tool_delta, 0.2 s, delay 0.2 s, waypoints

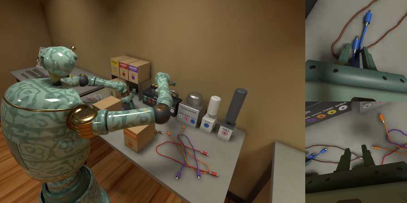R 108 545 875, 17 97 18, 75 -1 -66, 29. L -130 697 1047, 49 85 -17, -32 -1 -95, 30. Base. Camera 732, 2 51 86, 100 -4 0

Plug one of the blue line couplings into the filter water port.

R500500500 L500500522500500500500 B500500500
